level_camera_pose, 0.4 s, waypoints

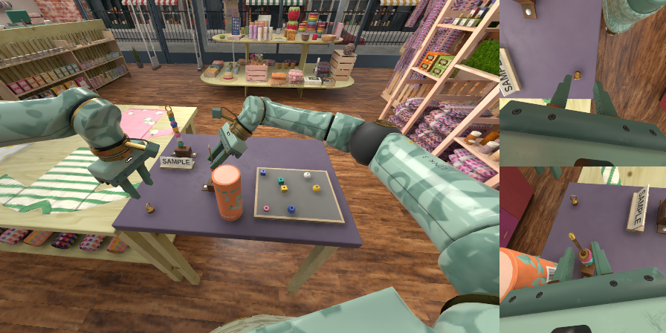R -118 367 398, -67 70 -25, -36 0 93, 30. L -289 357 284, 1 100 -1, -28 -1 -96, 38. Base. Camera 1471, 0 70 71, 100 0 0
R471592350433570475464500593030 L428589321501600499472499404038 B500500500

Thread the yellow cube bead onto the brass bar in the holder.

R483592352433570476466500594030
